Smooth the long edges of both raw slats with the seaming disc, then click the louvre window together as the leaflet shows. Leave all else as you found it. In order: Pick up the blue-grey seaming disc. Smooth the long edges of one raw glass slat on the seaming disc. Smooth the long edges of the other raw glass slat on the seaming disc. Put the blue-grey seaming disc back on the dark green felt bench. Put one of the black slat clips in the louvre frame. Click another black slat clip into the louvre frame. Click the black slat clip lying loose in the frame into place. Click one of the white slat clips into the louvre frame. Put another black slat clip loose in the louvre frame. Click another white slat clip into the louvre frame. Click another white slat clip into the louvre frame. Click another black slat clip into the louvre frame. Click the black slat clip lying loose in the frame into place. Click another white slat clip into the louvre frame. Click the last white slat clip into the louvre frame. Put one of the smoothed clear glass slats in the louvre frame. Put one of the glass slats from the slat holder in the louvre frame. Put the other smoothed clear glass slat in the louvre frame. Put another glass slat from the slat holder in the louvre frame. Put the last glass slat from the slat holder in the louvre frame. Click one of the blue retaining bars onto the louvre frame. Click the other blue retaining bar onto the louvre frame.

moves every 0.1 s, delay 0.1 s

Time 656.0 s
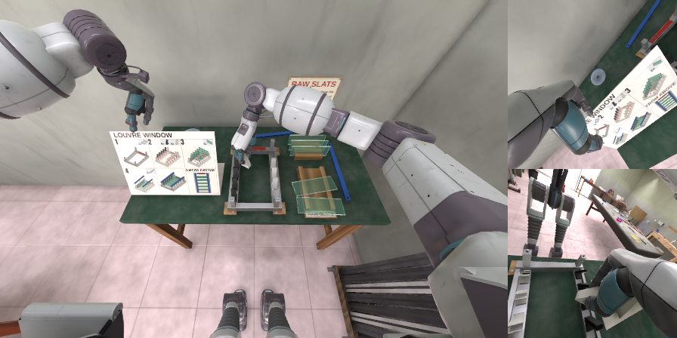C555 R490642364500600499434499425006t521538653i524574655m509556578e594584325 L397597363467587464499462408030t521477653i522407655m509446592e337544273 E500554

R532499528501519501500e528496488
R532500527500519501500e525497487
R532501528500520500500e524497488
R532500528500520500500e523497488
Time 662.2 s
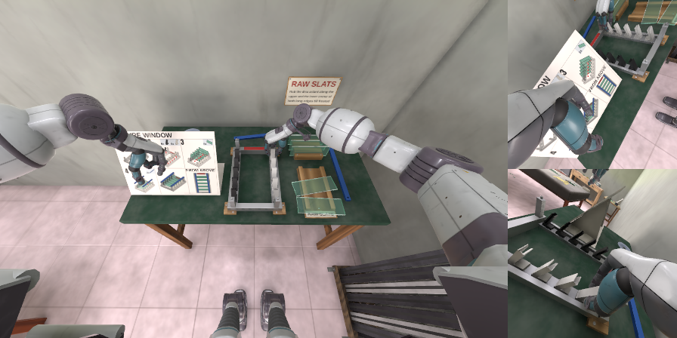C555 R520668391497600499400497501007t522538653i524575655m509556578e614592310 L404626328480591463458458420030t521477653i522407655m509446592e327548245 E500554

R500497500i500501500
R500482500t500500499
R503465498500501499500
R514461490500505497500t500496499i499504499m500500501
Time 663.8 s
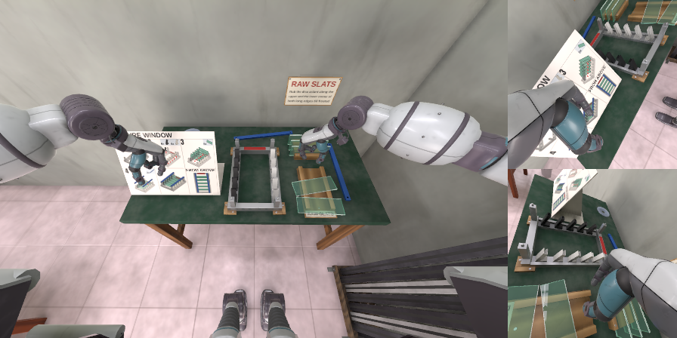C555 R562642360519597485423525559024t521527653i522589655m509555593e654566276 L404626329480591463458458420030t521477653i522407655m509446592e327548245 E500554

R537488472495516494500
R538489472494516494500
R538489472493517495500
R538488473493517496500
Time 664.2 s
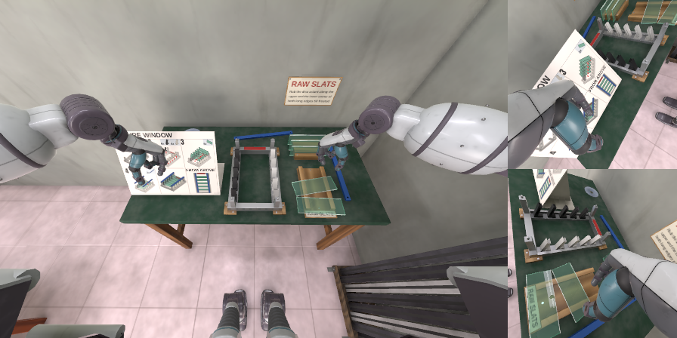C555 R577637348522594473440535572024t521527653i522589655m509555593e661558264 L404627329480591463458458420030t521477653i522407655m509446592e327548245 E500554

R536489474494515496500
R524493483496509497500
R509497493
R500500500
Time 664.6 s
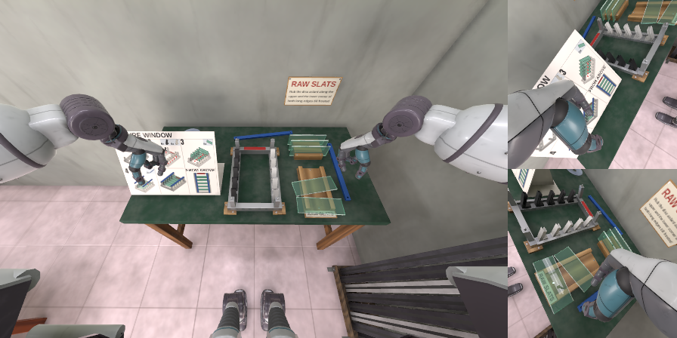C555 R589633339520591464455541579024t521527653i522589655m509555593e665554255 L404626329480591463458458420030t521477653i522407655m509446592e327548245 E500554

R499500502499500500500
hold
hold
hold
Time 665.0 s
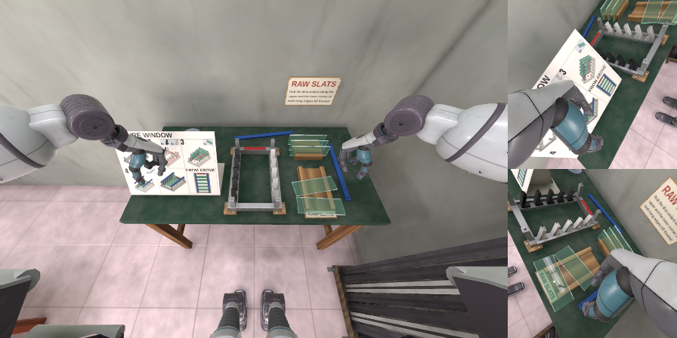C555 R589633339520591463456542579024t521527653i522589655m509555593e665554255 L404627328480590463458457420030t521477653i522407655m509446592e327548245 E500554

Lt500504501i501494501m499500505
Lt500515502i501483502m499497524
Lt501523502i508472501m497465553
Lt501530498i507473498m500437553
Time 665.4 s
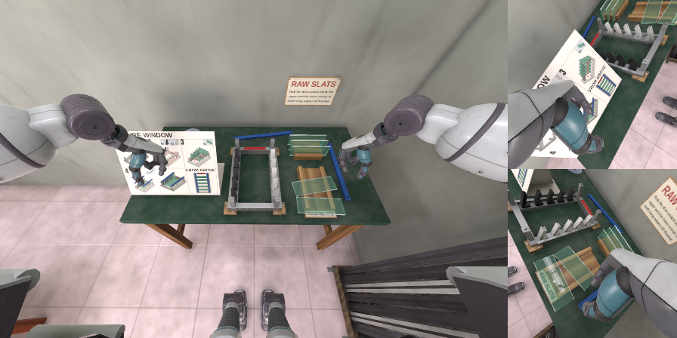C555 R589633339520591463456542579024t521527653i522589655m509555593e665554255 L404627329480591463458458420047t521487655i522394657m508445610e327548245 E500554

Lt500522496i508483497m500433532
Lt500512497i506492498m503461509
Lm502481500
hold
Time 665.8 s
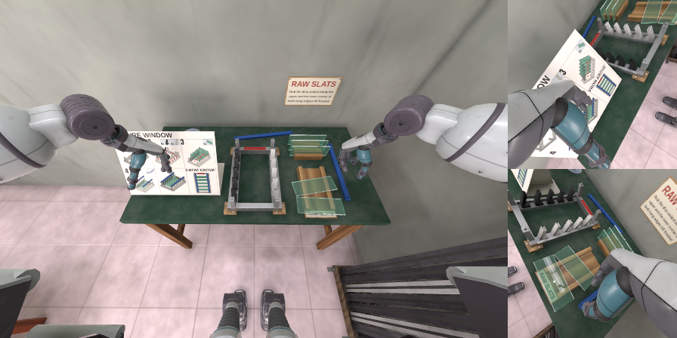C555 R589633339520591463456542579024t521527653i522589655m509555593e665554255 L404627329480591463458457420119t521514652i533372654m508376655e327548245 E500554

hold
Rt500496501i501506501m499500505
Rt500484502i501518502m498503524
Rt500471501i508532501m497527550
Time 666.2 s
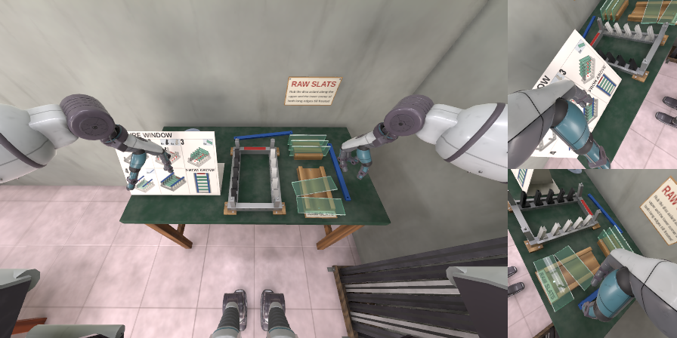C555 R589633339520591463456542579026t521526653i522590655m509554594e665554255 L404627329480591463458457420119t522514652i534371654m509370655e327548245 E500554

Rt501469499i506529499m499566553
Rt500476497i507519497m501562533
Rt500487497i505509497m503546509
Rt500494498m502520500
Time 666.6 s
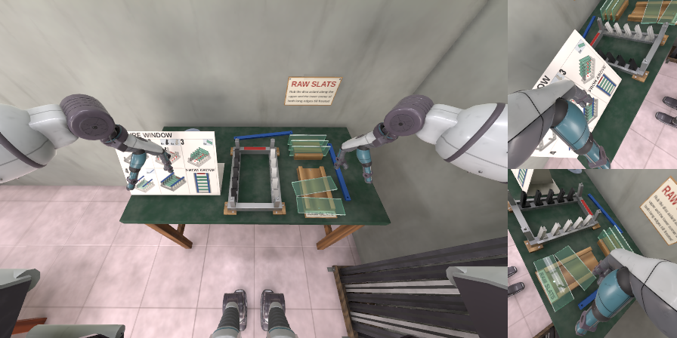C555 R589633339520591463456542579111t521490653i530626655m507616655e665554255 L404627329480591463458457420119t522514652i534371654m509370655e327548245 E500554

hold
hold
R492516505506505502500t500506501i501502499m500498500
R484532510512509505500t500510501i501498499m500494500
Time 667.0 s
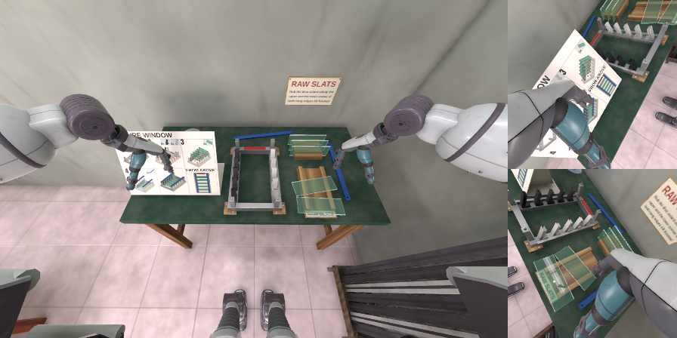C555 R589633340520591463456542579119t521486652i533624655m509630654e665554255 L404627329480591463458458420119t522514652i534371654m509370655e327548245 E500554

R480541511515511506500t500512501i501496499m500491500
R480538512516511506500i500493499m500490500
R480539511516512506500t500506500i500492499m500489500
R480540510516512506500t500504500i500496500m500495500e497516502
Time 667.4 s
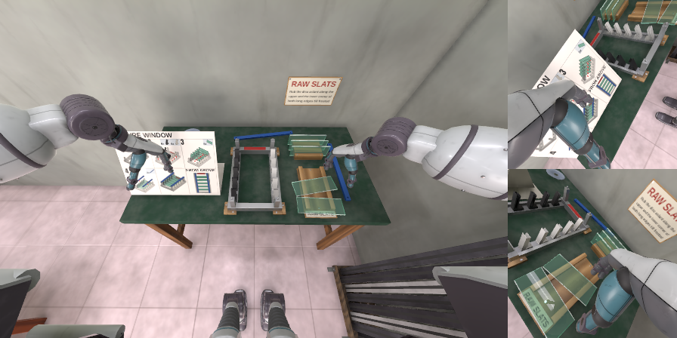C555 R582647344510597477465525590101t522499653i534619655m509621654e664558255 L404626329480591463458458420119t522514652i534371654m509370655e327548245 E500554

R482544508516511504500i500501500m501500500 Le500497501
R485544507514509503500i500499500m500498500
R490530503509505502500
Rm500497500
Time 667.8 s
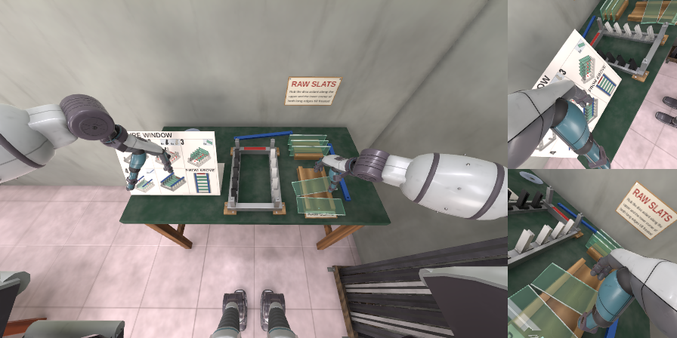C555 R574664349501600496479504598093t522503653i533615655m509616654e662567256 L404626328480591463458458420119t522514652i534371654m509370655e327547245 E500554

R500501500
R501501500501500500500
hold
R500501500
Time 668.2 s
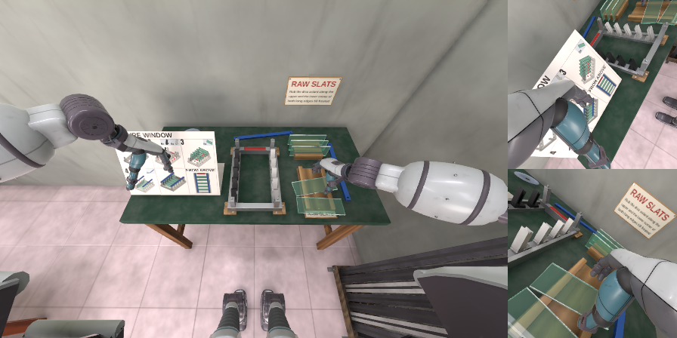C555 R573667349500600500480500598090t522503653i533613655m509613654e662569256 L404626328480591463458458420119t522514652i534371654m509370655e327547245 E500554

R500500500
hold
R500501500
R501507499
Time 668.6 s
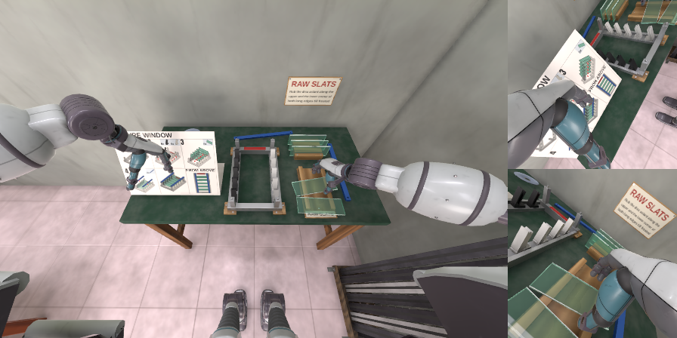C555 R573667349500600500480500598090t522503653i533613655m509613654e662569256 L404626328480591463458457420119t522514652i534371654m509370655e327547245 E500554

R501514499
R501519499
R500519499
R500513500
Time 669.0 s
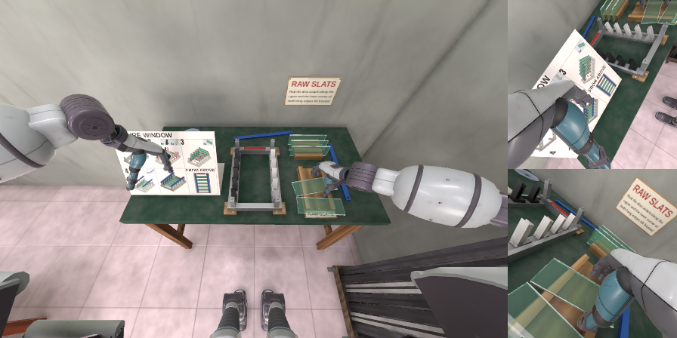C555 R574673349500600500480500598090t522503653i533613655m509613654e661572256 L404626328480591463458457420119t522514652i534371654m509370655e327547245 E500554

hold
hold
hold
R500499498t500505500i500496500m500496500
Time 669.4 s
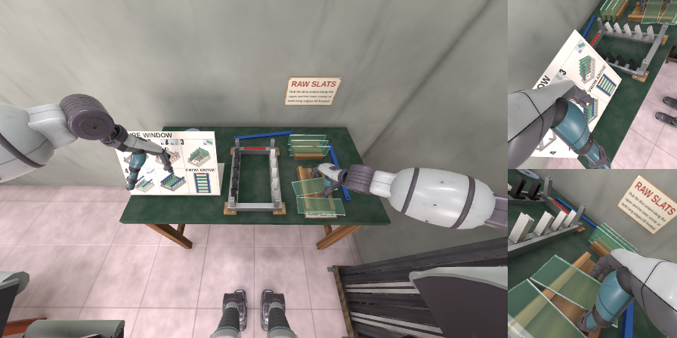C555 R574675349500600500480500598090t522503653i533613655m509613654e661573257 L404626328480591463458458420119t522514652i534371654m509370655e327547245 E500554

R500498497t500506500i500495500m500495500
R500498498t500506500i500495500m500495500
Rt500505500i500495500m500495500
Rt500505500i500495500m500495500
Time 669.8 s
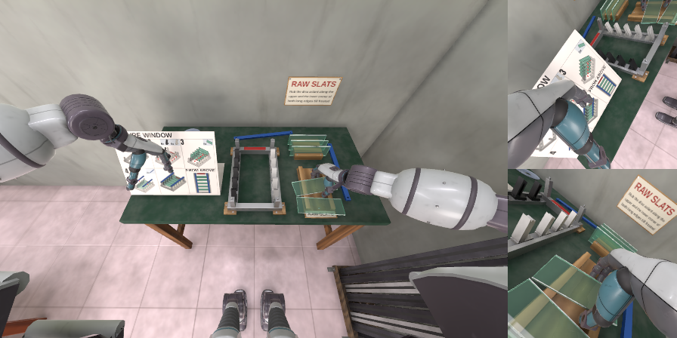C555 R574674348500600500480500598078t522509653i533607654m509607654e661572256 L404626328480591463458457420119t522514652i534371654m509370655e327547245 E500554

Rt500505500i500495500m500501500
Rt500505500i500495500
Ri500498500m500497500
Rt500512500i500494500m500492499
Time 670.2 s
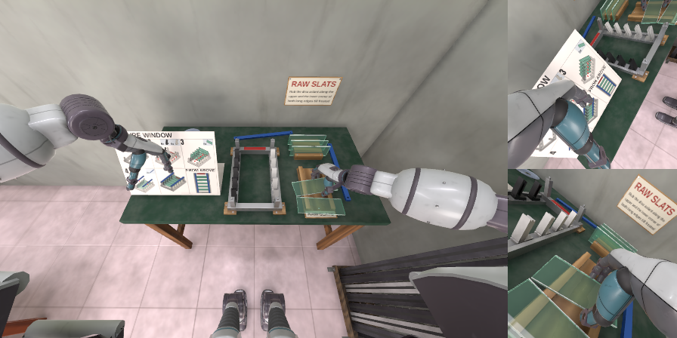C555 R574674348500600500480500598073t522512653i533605655m509607655e661572256 L404626328480591463458457420119t522514652i534371654m509370655e327547245 E500554

Rt501520499i500490500m500488499
Rt501521498i499489499m500490498
Rt501522497i499488499m500489498
R499497501 L503498502t500498501i500502501m500502500
R494482504504501501500 L516490512501498500500t500495502i500505501m500505500
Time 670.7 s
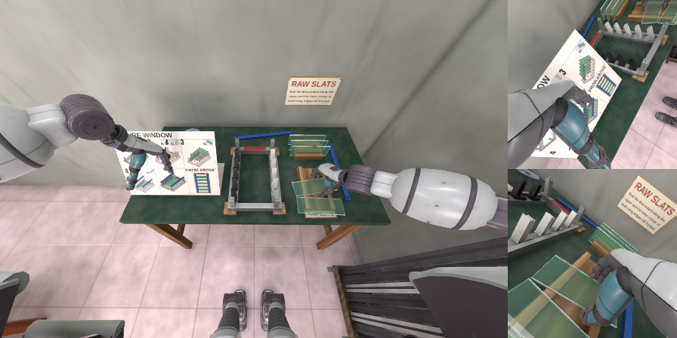C555 R574674348500600500480500598070t522514653i533604654m509604654e661572256 L405626329480591463458457420119t522514652i534371654m509370655e327547245 E500554

R487466508509502502500 L531481523502495499500t500492502i500508501m500508500
R479461513515502503500 L540476529503494499500t500490501i500509500m500510500
R473468517518502503500 L541475530503494499500t500490500i500510500m500511500
R469474518519503503500e492518507 L541476530503493499500t500490500i500510500m500511500e517501545
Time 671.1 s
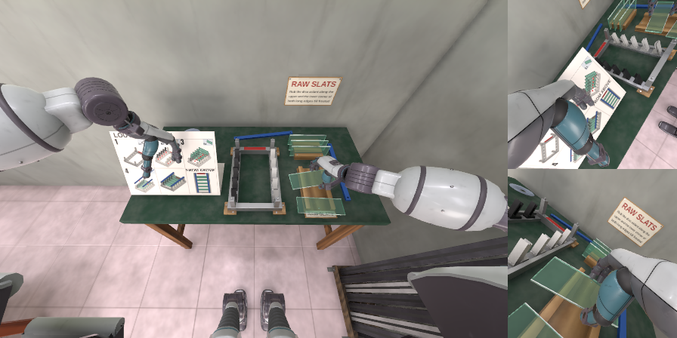C555 R566661354497598518483482597070t522514653i533603654m509603654e661573255 L419617339484592464463461416098t522502654i534383655m509382655e332550261 E500554

R468475519520503503500e489522510 L541478530503493499500t499491500i500510500m500510500
R468476519520503503500e487526511 L542480531503494499500t499490500i500510500m500510500
R467478519520503502500e484531512 L544484531503494499500t500491500i500510500m500511500
R467478520521503502500e482534513 L545487532503493499500t500491500i500510500m500511500
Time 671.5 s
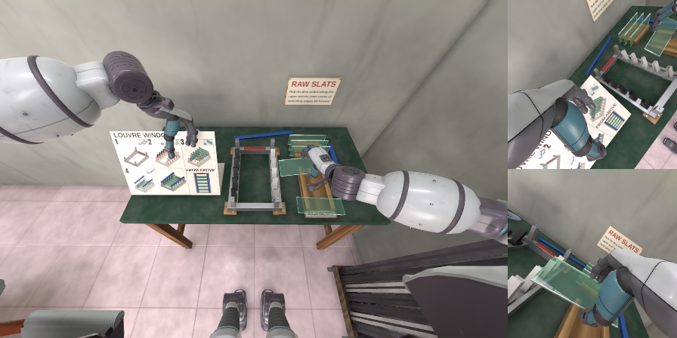C555 R553651363495590544489456589070t521514653i534603654m510603654e656584260 L436610352488593466471464411073t521490654i534396655m509396655e341550280 E500554

R467476521521502502500 L545488533504493499500t500491500i500510500m500511500
R468479519520502502500 L544493532503494499500t500492500i500510500m500511500
R468477520520503502500 L544493532503494499500t500491500i500511500m500511500
R467477520521503502500 L545493532504494499500t500491500i500511500m500511500e536500540
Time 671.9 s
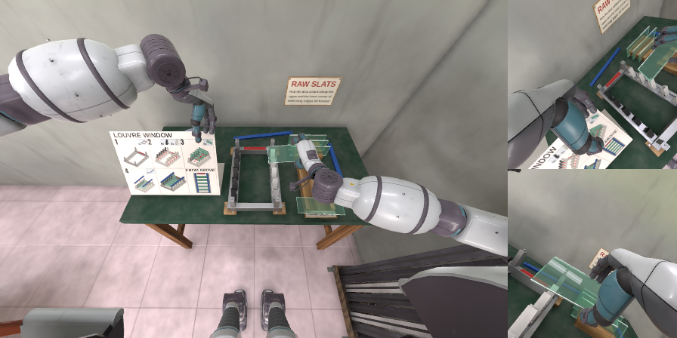C555 R539640372494574567493432573070t521513653i534603654m510603654e646598265 L454605366492595469479468407049t521479654i534410655m509410655e354551298 E500554

R467478520521503501500e468534518 L545493532504493499500t500490500i500507500m500505500e538498538
R467479521521503501500e467532520 L545491532504493500500t500489500i500505500m500505500e539497537
R467478521520503501500t503523498m499490499e465530521 L545489532504494500500t500498499i500504499m500503499e541497535
R467480521520502501500e463529520 L545489532504494500500t501492497i500507498m500507498e542496533
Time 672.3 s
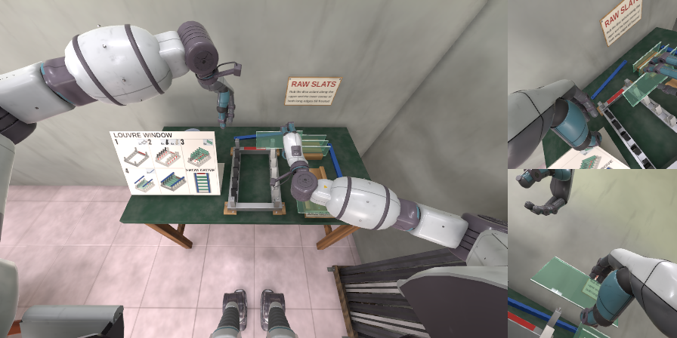C555 R527632380496554584497416554070t521513653i534603654m510603654e637608271 L471602378495596472487472405031t521469654i534418655m509417655e365551310 E500554

R467478522520502500500e462525521 L544487532504493499500t500497500i500501500m500501500e543495530
R467478522521503500500e459522524 L544485532504493499500t500495500i500501500m500501500e544493528
R468479521519503501500e460518524 L543489530504494500500t500491498i499503499m500502499e544494525
R479487513512501500500 L538502524504495500500t500501500i500498500m500499500e539500520
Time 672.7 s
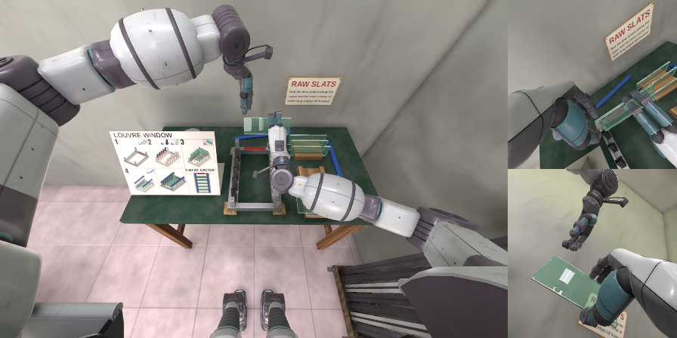C555 R512621390500526597500403526070t522513653i533603654m509603654e617620282 L491597393498597476497476403020t522462652i533422654m509421654e388548326 E500554

R492494505505500500500 L531513517503496500500t500503501m500498501
L518514508502497500500
hold
hold
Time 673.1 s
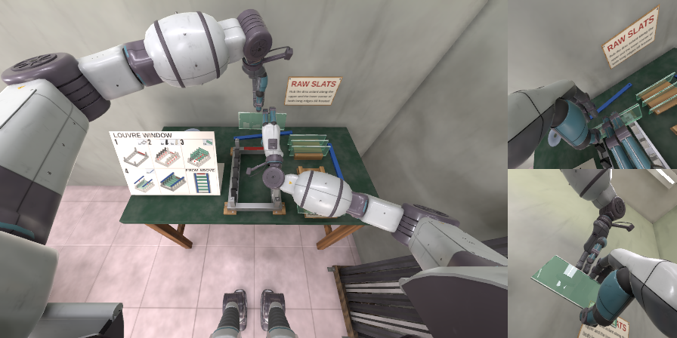C555 R510619392500521598500402521070t522513653i533603654m509603654e614621284 L499600398499598479502479402026t521465653i534419654m509419654e396549330 E500554

L498501499
R499501500
hold
hold
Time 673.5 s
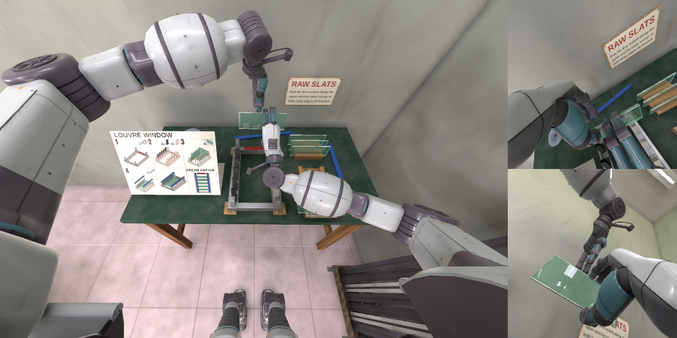C555 R510619392500522598500402522070t522513653i533603654m509603654e614621284 L499601398499598479501479402026t521465653i534419654m509419654e397550330 E500554

hold
hold
Rt501523498
hold
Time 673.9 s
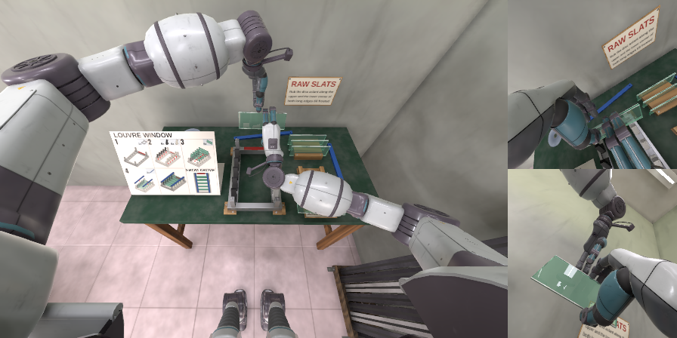C555 R510619392500522598500402522070t522513653i533603654m509603654e614621284 L499601398499598479501479402026t521465653i534419654m509419654e396550330 E500554

hold
hold
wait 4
L496505500
L493510500500501500500
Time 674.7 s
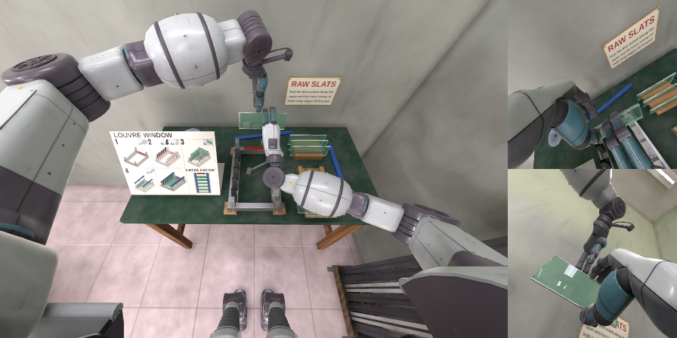C555 R510619392500522598500402522070t522513653i533603654m509603654e614621284 L499601398499598479501479402026t521465653i534419654m509419654e396550330 E500554

L491513499499501501500
L492512499499501501500
L494512499
L498513498
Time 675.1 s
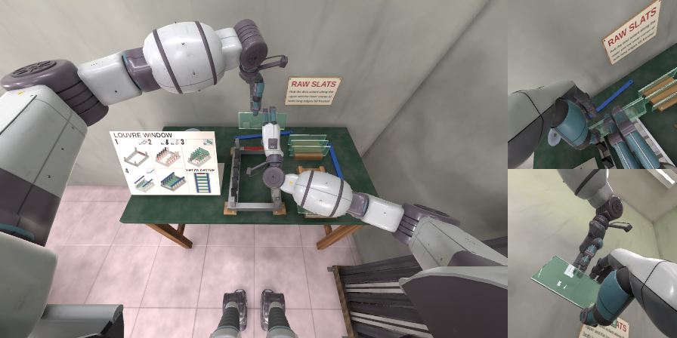C555 R510619392500522598500402522070t522513653i533603654m509603654e614621284 L496606398498598478500478402026t521465653i534419654m509419654e394553329 E500554

L500513497
L500512497
L500508498
L500503499
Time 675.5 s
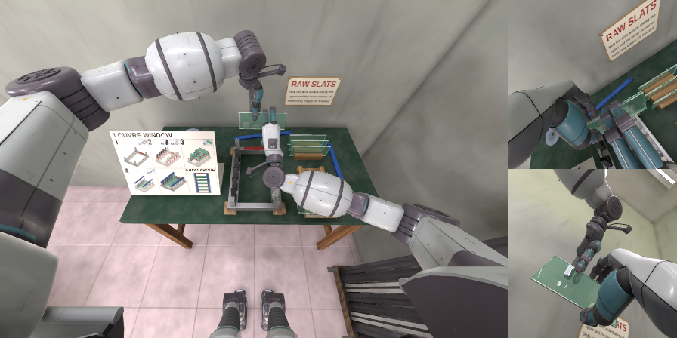C555 R510619392500522598500402522070t522513653i533603654m509603654e614621284 L496611397498598478500478402026t521465653i534419654m509419654e393555328 E500554

hold
Lt500498500i500501500m500502500
Lt500494500i500504500m500505500
hold
Lt500495500i500504500m500505500
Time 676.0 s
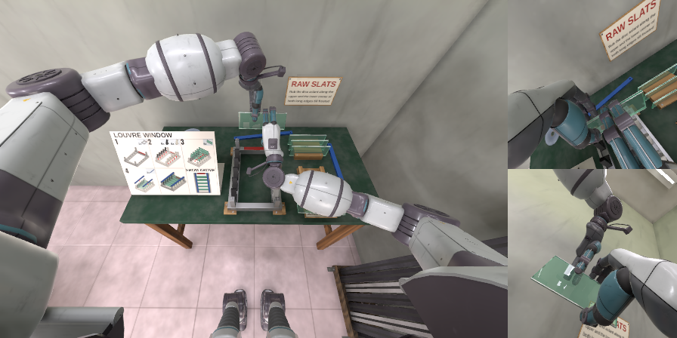C555 R510619392500522598500402522070t522513653i533603654m509603654e614621284 L496611397498598478500478402019t522462653i534421654m509422655e393555328 E500554

Lt500496500i500504500m500505500
Lt500496500i500504500m500505500
Lt500496500i500505500m500505500
Lt500496500i500505500m500505500
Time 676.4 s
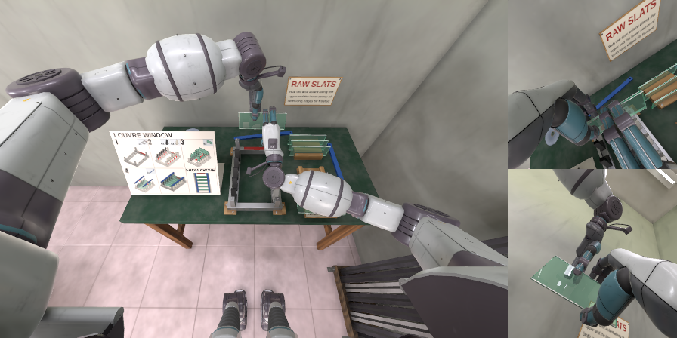C555 R510619392500522598500402522070t522513653i533603654m509603654e614621284 L496611397498598478500478402009t522456653i534426654m509428655e393555328 E500554

Lt500495500i500505500m500505500
Lt500495500i500505500m500505500
Lt500500499i500505500m500500499
Lt500495498i500502499m500503498
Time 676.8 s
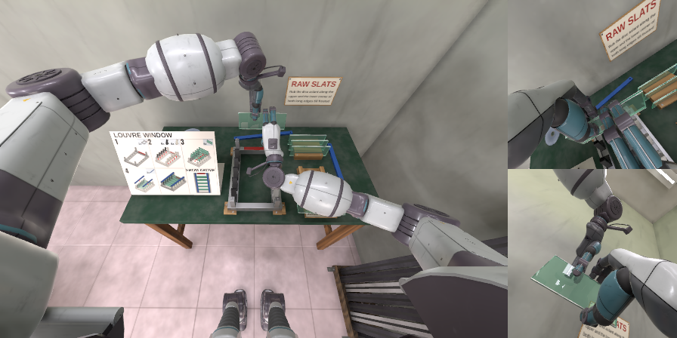C555 R510619392500522598500402522070t521513653i533603654m509603654e614621284 L496611397498598478500478402002t522454654i534431655m509432656e393555328 E500554

Lt501486496i499504498m499506497
Lt502478493i498507497m499510496
Lt502477492i498509496m499511495
Li498510496
